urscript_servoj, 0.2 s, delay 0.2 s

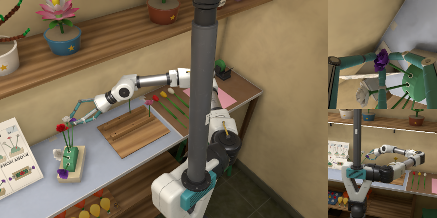R joints 99 41 -99 93 -73 26 32, 686 74 160, 42 73 -54, -84 9 -53, 27, tips 0 -20 201, 17 11 201, -17 9 201. Torso joints 256. Base. Camera -251 414 1152, 51 -50 -70, -66 -75 5
servoj([1.7334, 0.7210, -1.7304, 1.6283, -1.2721, 0.4620, 0.5543])
rq_move(216)
set_thumb([0.000, -0.020, 0.201])
set_index([0.017, 0.011, 0.201])
set_middle([-0.017, 0.009, 0.201])
set_torso([0.256])
set_base([0.000, 0.000, 0.0000])

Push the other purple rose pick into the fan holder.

servoj([1.7394, 0.7168, -1.7501, 1.6476, -1.3038, 0.4404, 0.5938])
rq_move(237)
set_thumb([0.000, -0.015, 0.200])
set_index([0.014, 0.008, 0.200])
set_middle([-0.013, 0.005, 0.200])
